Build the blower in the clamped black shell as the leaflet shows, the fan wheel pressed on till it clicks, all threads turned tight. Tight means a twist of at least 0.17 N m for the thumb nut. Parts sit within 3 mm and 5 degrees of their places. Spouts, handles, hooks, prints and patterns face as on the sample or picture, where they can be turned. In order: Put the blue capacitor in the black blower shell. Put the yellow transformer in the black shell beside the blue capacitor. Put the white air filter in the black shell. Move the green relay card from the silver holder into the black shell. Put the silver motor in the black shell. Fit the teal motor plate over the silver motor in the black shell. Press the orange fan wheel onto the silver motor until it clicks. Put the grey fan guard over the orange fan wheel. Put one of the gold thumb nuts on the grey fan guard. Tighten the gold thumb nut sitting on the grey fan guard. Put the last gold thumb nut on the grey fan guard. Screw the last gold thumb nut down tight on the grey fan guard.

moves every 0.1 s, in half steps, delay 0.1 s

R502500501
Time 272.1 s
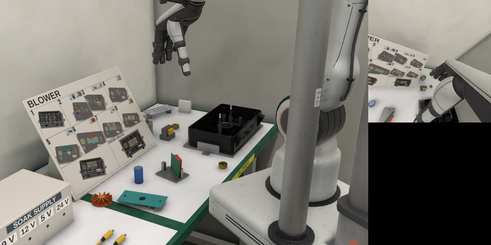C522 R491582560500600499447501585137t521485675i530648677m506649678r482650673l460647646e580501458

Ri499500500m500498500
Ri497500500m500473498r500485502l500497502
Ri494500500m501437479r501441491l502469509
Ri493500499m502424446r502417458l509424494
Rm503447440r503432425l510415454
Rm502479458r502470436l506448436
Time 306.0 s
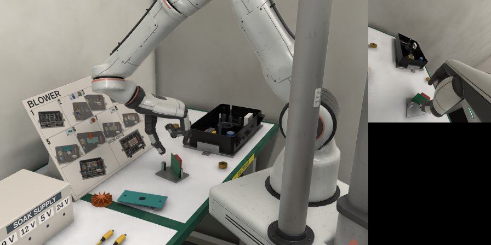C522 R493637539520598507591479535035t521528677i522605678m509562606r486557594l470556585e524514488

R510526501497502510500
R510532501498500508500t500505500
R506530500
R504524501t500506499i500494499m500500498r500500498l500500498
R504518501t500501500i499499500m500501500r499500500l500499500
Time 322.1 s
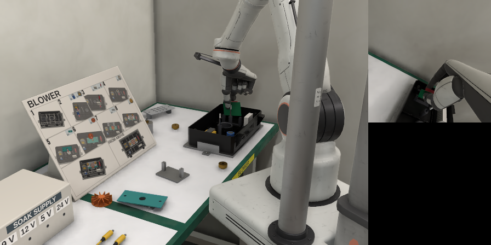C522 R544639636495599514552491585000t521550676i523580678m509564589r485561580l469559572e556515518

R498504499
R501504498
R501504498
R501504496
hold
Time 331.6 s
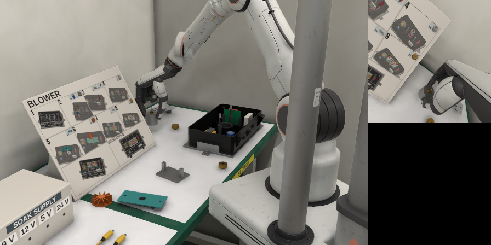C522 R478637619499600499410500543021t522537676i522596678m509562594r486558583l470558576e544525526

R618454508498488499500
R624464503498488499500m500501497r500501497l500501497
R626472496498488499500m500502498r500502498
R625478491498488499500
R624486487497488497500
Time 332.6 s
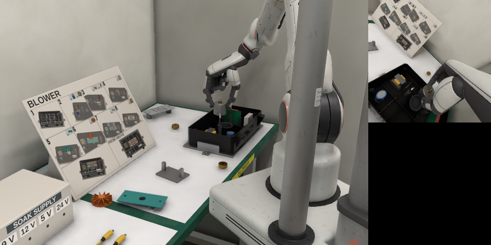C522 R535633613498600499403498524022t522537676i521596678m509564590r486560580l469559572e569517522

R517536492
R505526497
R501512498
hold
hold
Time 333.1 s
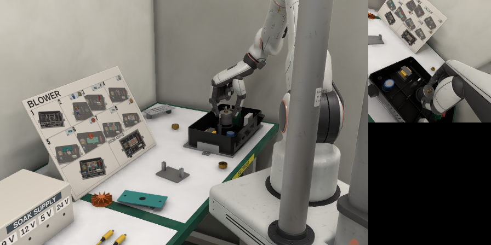C522 R537639613499600498403500523022t522537676i521596678m509564590r486560580l469559572e570519525

hold
hold
R499500498
R499504498t501524494m500500499r499501499
R499506496499500498500
R499508498
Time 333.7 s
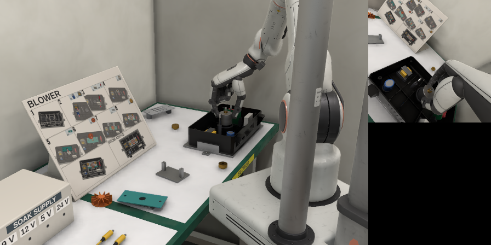C522 R537641612500600498403501523022t521537676i521596678m509564589r485561579l469559572e570519526

R501508498
R502508499
R501508498
R501510498
R501510498
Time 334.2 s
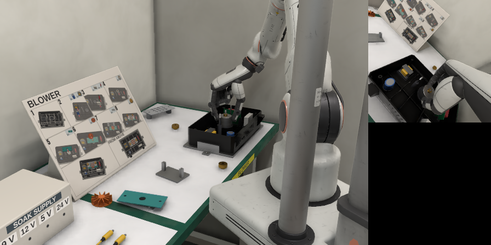C522 R537644613501600498403501523022t521537676i521596678m509564589r485561579l469559572e570520527

R501508498
R501508496
R501508496
R501508498
R502508499
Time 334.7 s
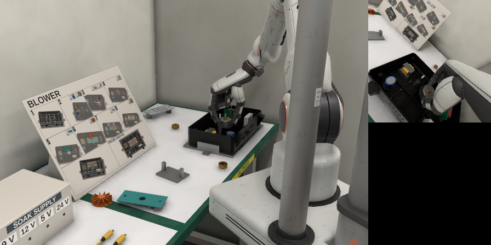C522 R537646612500600498403501523022t521537676i521596678m509564589r485561579l469559572e570522528

R501508498
R501508498
hold
R501498498500500500500
hold
hold
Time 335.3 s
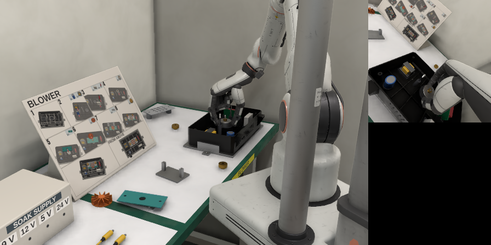C522 R537647613500600498403500523022t521537676i521596678m509564589r485561579l469559572e570522529

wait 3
R503498497t501519495i503479495
Rt500507498i501492498
Rt500499500i500501500
Rt500499500i500501500
Rt500498500i500501500
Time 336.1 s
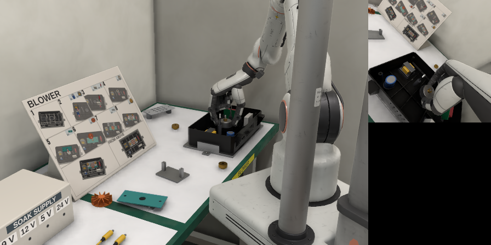C522 R537647612500600498403500523025t521535676i521599678m509564589r485561579l469559572e570522529

Rt500498500i500502500
Rt500496500i500503500
Rt500497500i500503500
Ri500503500
Ri500501500r501500500l499500500
Ri500499500m500498507r501500504l500498505
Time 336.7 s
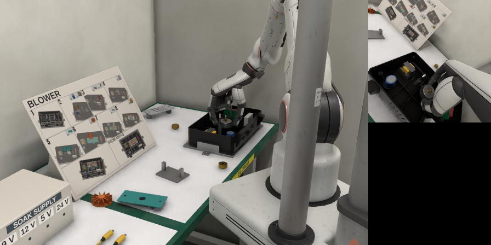C522 R537647612500600498403501523031t521532676i521603678m509564589r486561579l468559572e570522529

R501486498m500499508r501498505l500498504
R501474498m500500508r500497509l501497508
R501460498m500500509r499499505l501500505
R501454498m500500503r499499503l501500504
R500454500m500500503r500500503l501500502
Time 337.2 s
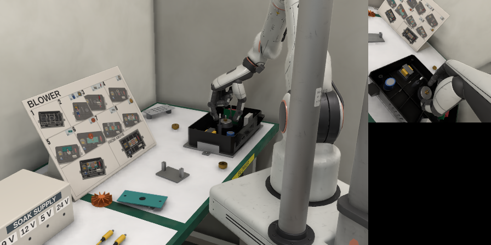C522 R537639613500600498403500523030t521531676i521602678m509562601r486558588l469557581e570519525

R501462498m499500503l501500502
R499476498r500500503l501500502
Rm500500503r500500503l500500502
Rm500500502l500499502
Rr500499502
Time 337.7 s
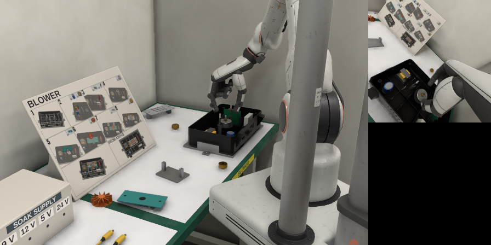C522 R537635613500600498403501523029t521531676i521602678m509562605r486558593l469556584e570517523

Rl501499501
Rt500496501i500506501m500500505
Rt500483503i500520503m499505529
Rt501470502i506533501m497535559
Rt501461498i509534498m496568562
Rt500470496i508521497m501570538
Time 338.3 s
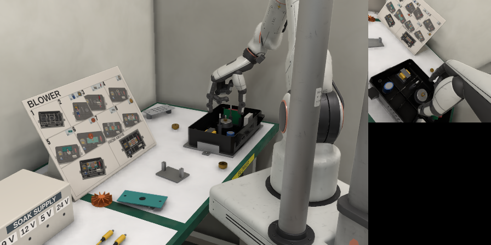C522 R537635613500600498403501523094t522501679i527636680m505596667r486557594l470555585e570518523

Ri507513497m503547512
Rm503525501
hold
R501496498t500502500i500496501m501498499
R497480495500504500500t500507501i500490501m501489499
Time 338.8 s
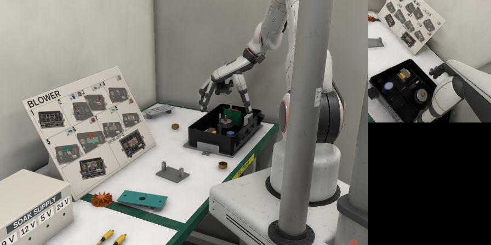C522 R537634613500600498403501523137t521486676i533646678m509644678r486557594l470555585e570517523

R491460489502508501500t500512501i500487501m500488500
R469442471502518501500t500515501i500489500m500488500
R444434449500526500500t500513500i500489499m500487500
R424442429500532500500t500512500i500490500m500488500
R415460416502536501500t500512500i500489500m500488500
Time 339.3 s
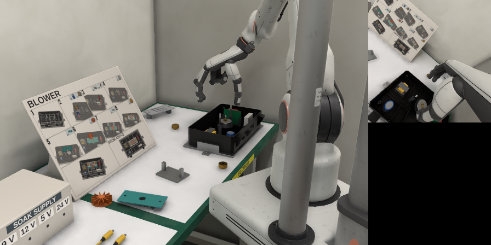C522 R526621602500600498409500542100t521505676i533627678m509625678r486557594l470555585e566507505

R414476407502538501500t500512500i500487500m500488500
R419484403502536501500t500511500i500489500m500488500
R433490413501532502500t500510500i500490500m500495500
R444494424501528502500t500503500i500495500m500496500
R454498435499524502500t500502500i500496500
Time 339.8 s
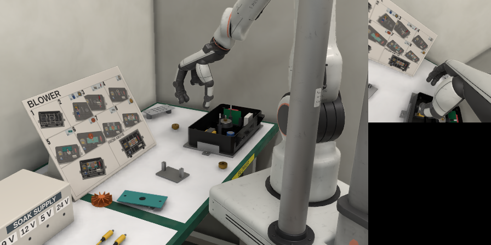C522 R506618579499600500428500569069t521521677i533611678m509611678r486557594l470555585e566500478

R464500444499520502500t500498500i501500500m500500501
R470502450499518502500t500506500i500497500m500498500r500500499l500500499
R473502455499516502500t500502500i500499500m500499500r500501500
R474502459498514501500t500506500i500497500m500496499r500500499
R477502462498514499500t500501500i500501500m500501500r500500501
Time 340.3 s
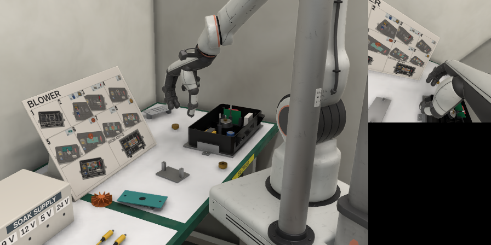C522 R497619564499600500442499581062t521525677i534608678m509608678r486557593l470555584e570500469

R479502463500514500500t500499500i500501500m500501500l500500501
R480504461499512502500t500498500
R478506459499514502500t500499500
R477506456500516500500l501500500
R476508452498516499500
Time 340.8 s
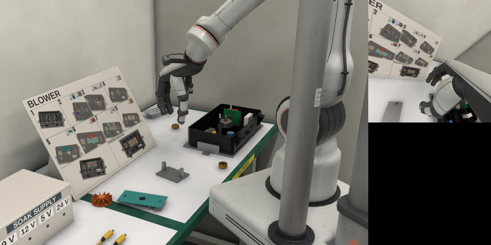C522 R491620555499600501452499588064t521524677i534609678m509609678r486557594l470555585e573500466

R475512447498520499500
R471516434500524500500
R468520422499528502500
R464524413499532502500
R464528407498536499500
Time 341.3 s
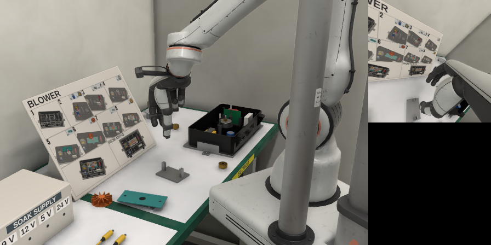C522 R483625536499600503475497597064t521524677i534609678m509609678r486557594l470555585e572500469

R464536399498538499500
R465544388498540499500
R470552386496542499500
R477560390494542498500
R484564408494536498500
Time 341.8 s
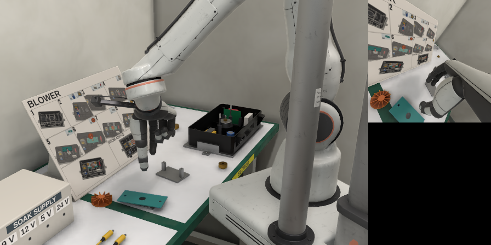C522 R474636507500600505514495599064t521524677i534609678m509609678r486557594l470555585e549502470

R491560435494528498500
R498548462494518498500
R502536484
R503524497496504501500
R504510501
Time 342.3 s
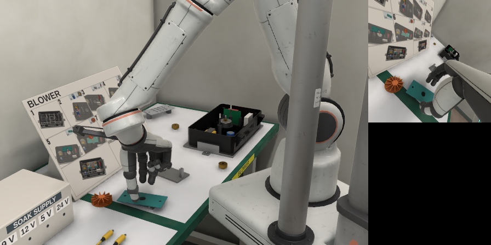C522 R473648497501600504530496595064t521524677i534609678m509609678r486557594l470555585e534507467

R502502501
hold
hold
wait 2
R501498502
hold
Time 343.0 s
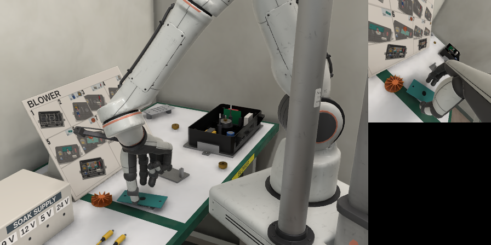C522 R473649497501600503530497595064t521524677i534609678m509609678r486557594l470555585e534507467

hold
R502500501
hold
R502502501
R502514501
R503530503
R503534503500498500500
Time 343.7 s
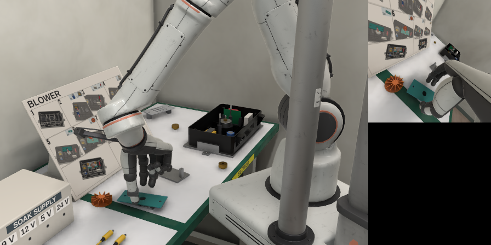C522 R473652497502600503530497595064t521524677i534609678m509609678r486557594l470555585e531508467

R502526501
R502512499
R502504501
hold
hold
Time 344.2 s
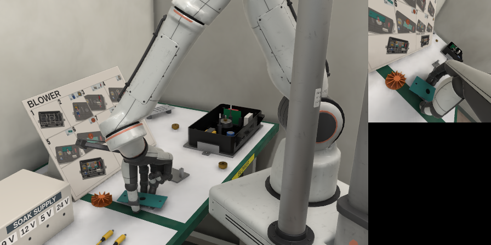C522 R473656497502600503529497596065t521523677i534609678m509609678r486557594l470555585e529510467

R502498501t500502500i500498500m500498500
R502496501t500505500i500495500m500495500
Rt500505500i500495500
Rt500505500i500495500m500495500
Rt500504500i500495500m500495500
Rt500499500i500499500m500495500
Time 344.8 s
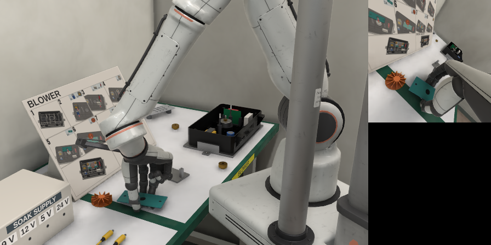C522 R473656497502600503529497596054t521528677i534603678m509603678r486557594l470555585e529510467

Rt500503499i500499499m500499499r500500499l500500499
Rt501508499i500498499m500499499r500500496l500500497
Rl501500496
Rt500507499i500497500m500498500r500500496l501501496
Ri499496500m500497499r500500496l501501496
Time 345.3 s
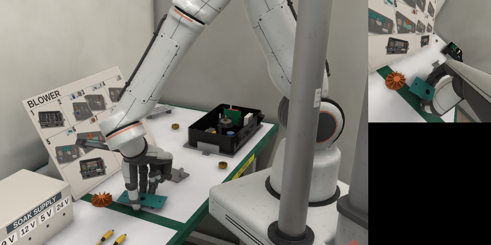C522 R473656497502600503529497596053t522529677i534603678m509603678r486557590l470556581e529510467

Rr500500496l501501496
Rr500501496l500501497
Rr500501496l500501497
hold
R502496501r499501497l500501497
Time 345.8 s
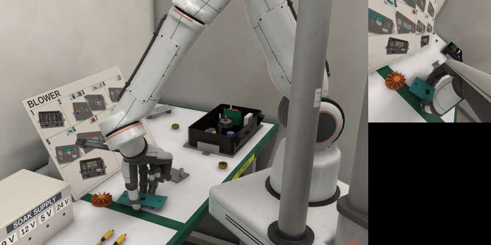C522 R473656497502600503529497596053t521529676i533602678m509603677r487557584l470557576e529510467

R502484501
R501470502500498500500
R503448518499492502500r500502498l500501499
R506430537499484502500
R513424566500476500500
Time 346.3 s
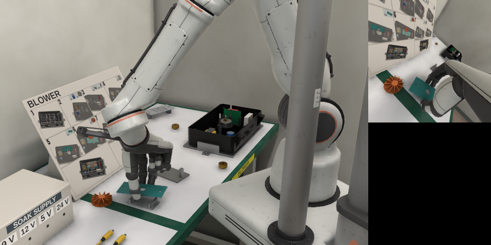C522 R474645501500600502523498597053t521529676i533602678m509603677r486560581l469559573e540505469

R518426590500468500500
R525436605500466500500
R529444610502466501500
R535452612504464501500
R543458614504464501500
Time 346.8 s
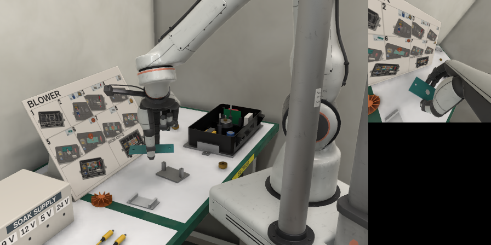C522 R480629529500600500489500599053t521529676i533602678m509603677r486560580l469559573e565500471

R547466609504468501500
R547470607506470502500
R543476591506472502500
R539482577504476501500
R535486568504482499500
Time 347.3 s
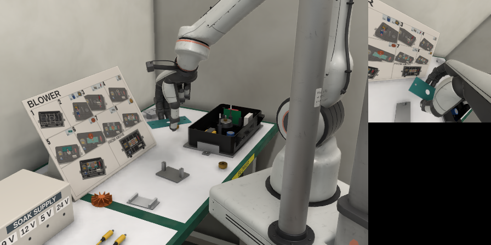C522 R491622554499600501461499592053t521529676i533602678m509603677r486560580l469559573e572500468

R531488559504486499500
R528488549502488501500
R527490543502488501500
R526492541502488501500
R527494539502490501500
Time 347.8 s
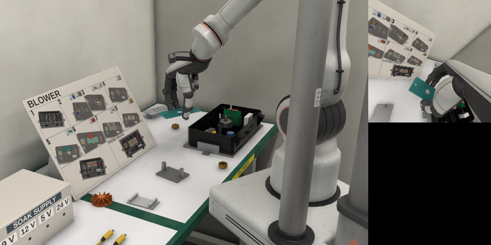C522 R498620568498600501449498586053t521529676i533602678m509603677r486560580l469559573e569500470

R527496537502490499500
R527496539502490499500
R527496539502488501500
R530496542502486501500
R537498546500486500500
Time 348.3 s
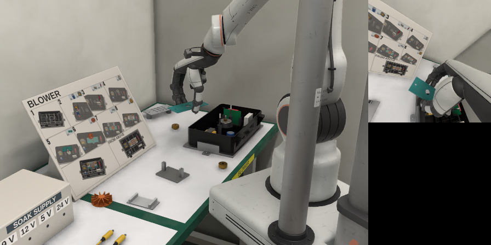C522 R505619578498600502440497580053t521529676i533602678m509603677r486560580l469559573e567500475

R542498551500484500500
R551500562500480500500
R563502574501476498500
R575506581502472499500
R584512586502470501500
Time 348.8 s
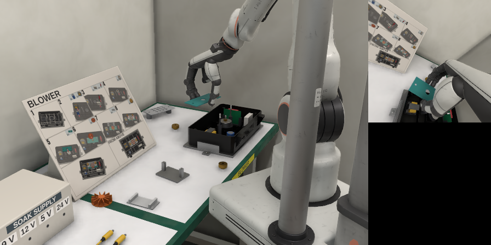C522 R520619597498600502425497566053t521529676i533602678m509603677r486560580l469559573e566503492

R584524579500472500500
R577534567500474500500
R556540545500480500500
R531540523502488499500
R512534508
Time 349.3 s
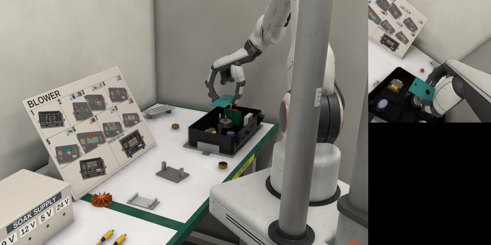C522 R537628613496600501412496548053t521529676i533602678m509603677r486560580l469559573e570511514

R502526499
R499514496
R499504496500500500500
hold
R501498498
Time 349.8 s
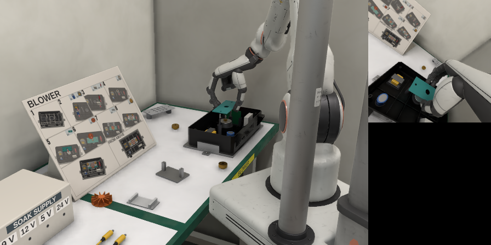C522 R537632613497600501412497548053t521529676i533602678m509603677r486560580l469559573e570512516

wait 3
R499498496
hold
R499498498500498500500
R501498498
hold
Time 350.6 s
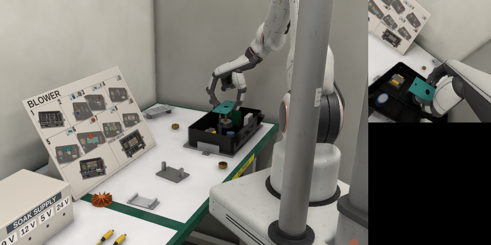C522 R537632613497600501412497547053t521529676i533602678m509603677r486560580l469559573e570512516

R501500498
R500504500498502499500
R498506499499504498500
R498506499
hold
R501500498
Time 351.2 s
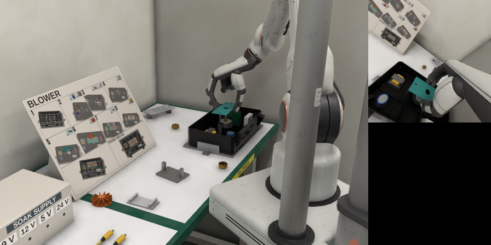C522 R537634613498600500413498549053t521529676i533602678m509603677r486560580l469559573e570513516

R499500496
R501502496
R503500497
R502500499
R502500501
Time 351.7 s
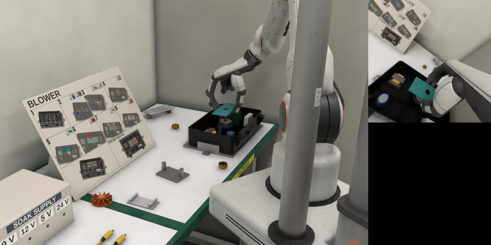C522 R537634613498600500413498548053t521529676i533602678m509603677r486560580l469559573e570513516

R500502500
hold
R499500498
hold
hold
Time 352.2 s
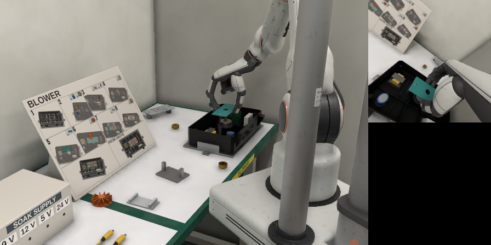C522 R537635613498600500413498548053t521529676i533602678m509603677r486560580l469559573e570513517

hold
R501510498
R501522498
R501528498
R501526498
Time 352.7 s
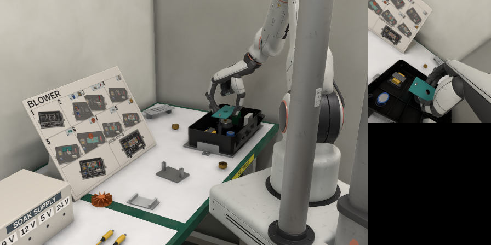C522 R537639613498600500413498548053t521529676i533602678m509603677r486560580l469559573e570514519

R501522496
R501520496
R501516498
R500508500
R501502498
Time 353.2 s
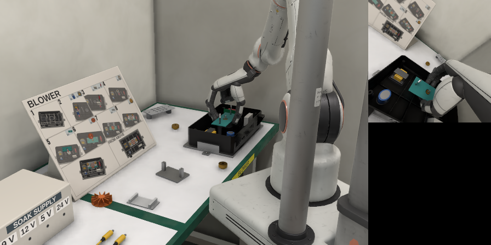C522 R537645613498600500413498549053t521529676i533602678m509603677r486560580l469559573e570516522

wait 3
Rt501505499i500497499m500498500
R501500498t500502500i500499500m500499500
Rt500499500i500501500m500501500
R501496498t500499500i500502500
R501484498t500498500i500502500m500502500
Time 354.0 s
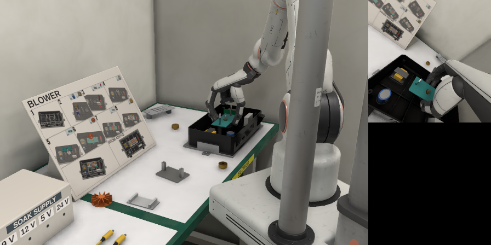C522 R537645613498600500413498548055t521528677i533603678m509604678r486560580l469559573e570516522

R499468498t500498500i500503500m500503500
R493446494500496500500t500496500i500504500m500504500r500500501l500500501
R480432482500494500500t500497500i500504500r500500505l501498505
R453428460500488500500m500502500r500499505l500499505
R427436436498484499500r500496506l501496505
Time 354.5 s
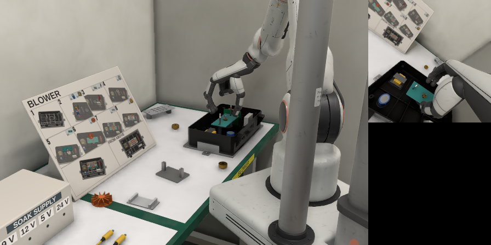C522 R533632610498600501411498546063t521524676i534608678m509608678r486559584l469558576e568511512

R412452421498482499500r500498507l501498505
R408468412498480499500r500499507l501499505
R410480404498478499500l500501504
R413488403498478501500l500500502
R416494400498478501500l500500501
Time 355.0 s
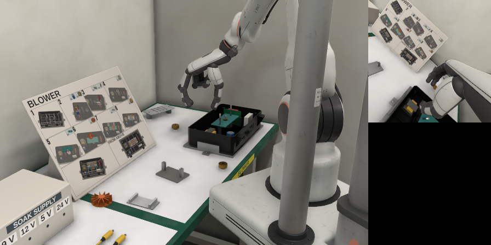C522 R507622585499600500404499526064t521524676i534609678m509609678r486557593l469556584e563504497

R416500398498478501500r500500501
R419506396498478501500l501500501
R421510397498478501500
R421514397499478502500
R421516395499478502500
